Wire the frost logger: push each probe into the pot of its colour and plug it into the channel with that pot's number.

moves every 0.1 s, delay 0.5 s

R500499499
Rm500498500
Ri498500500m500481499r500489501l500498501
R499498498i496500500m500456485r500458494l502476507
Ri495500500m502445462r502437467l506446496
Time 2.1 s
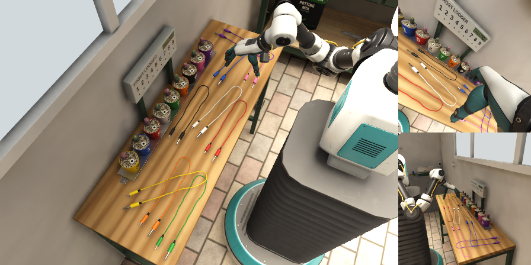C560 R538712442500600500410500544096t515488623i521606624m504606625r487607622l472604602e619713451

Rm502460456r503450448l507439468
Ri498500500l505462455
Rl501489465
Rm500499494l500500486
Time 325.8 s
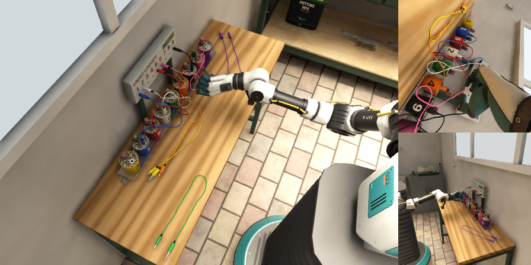C560 R501730442433529568428497430011t517529606i518565608m507544574r490540566l479540559e620718390

B500501503
B500503511
B500506522
B499509533
B499512544
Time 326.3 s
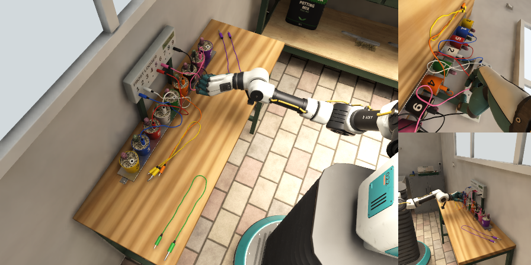C560 R501730442433529568428497430011t517529606i518565608m507544574r490540566l479540559e620718390

B499514554
B499517562
B498519568
B498519572
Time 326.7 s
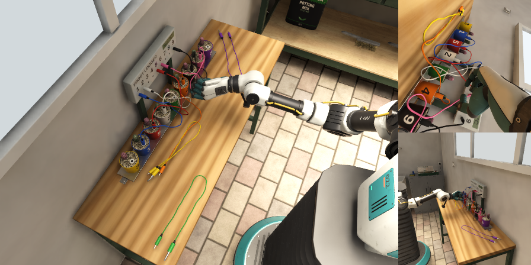C560 R489730430428529563434497425011t517529606i518565608m507544574r490540566l479540559e614718387

B498520575
B498521577
B498521577
B498519574
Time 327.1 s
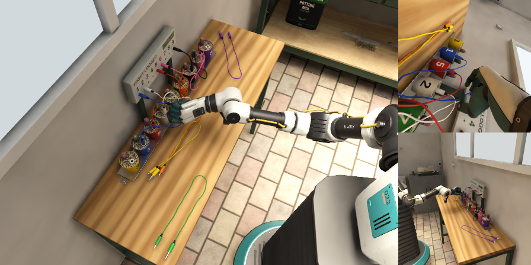C560 R468730401418529550447497415011t517529606i518565608m507544574r490540566l479540559e597718379

B498518570
B499517563
B499516557
B499513547
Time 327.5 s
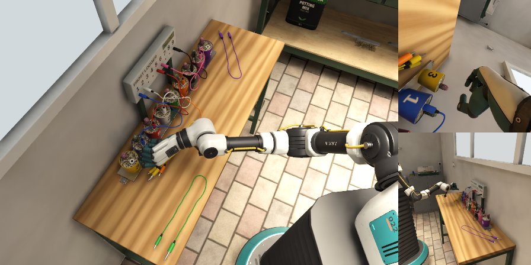C560 R447730356409529530468497405011t517529606i518565608m507544574r490540566l479540559e578718364

B499510537
B500507526
B500504515
hold
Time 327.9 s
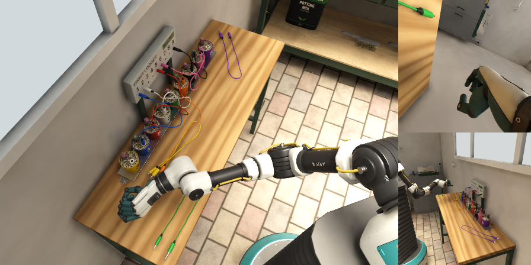C560 R438730314405529511488497401011t517529606i518565608m507544574r490540566l479540559e564718348

hold
hold
hold
hold
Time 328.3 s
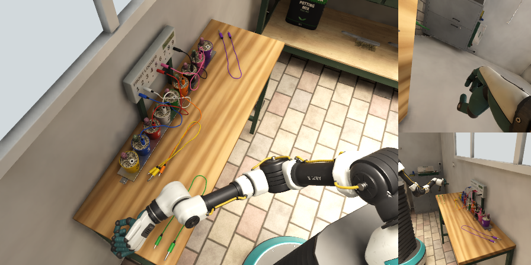C560 R437730295404529503496497400011t517529606i518565608m507544574r490540566l479540559e559718340

hold
hold
hold
R504499503497503499500
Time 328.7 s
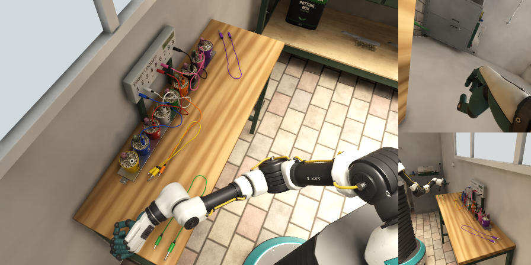C560 R437730296404529502497497400011t517529606i518565608m507544574r490540566l479540559e559718340

R506500507493507497500
R510501511489510495500
R512502514487513494500
R513502516486515494500
R513503517485515493500
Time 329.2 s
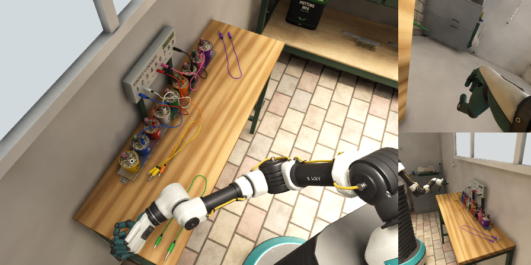C560 R437730295404529503496497400011t517529606i518565608m507544574r490540566l479540559e560718341

R512503516484515493500
R511503517484515493500
R511503517484515493500
R511504518484516493500
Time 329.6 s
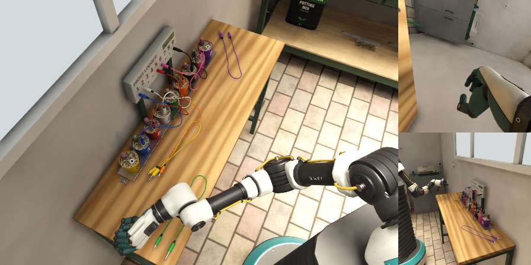C560 R441732301408538512479482404011t517529606i518565608m507544574r490540566l479540559e566721342

R510504519483517493500
R510504521483517493500
R510505523482518492500
R509506524481519492500
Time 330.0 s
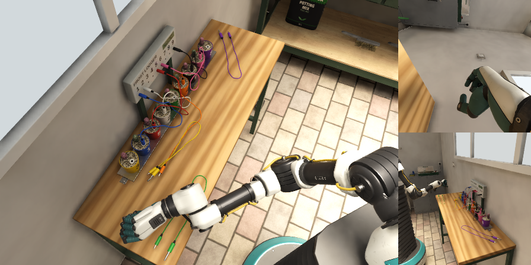C560 R446734309417551521457465417011t517529606i518565608m507544574r490540566l479540559e571721345

R509507524481519491500
R508508524481518491500
R507508525481518492500
R506509526481519492500
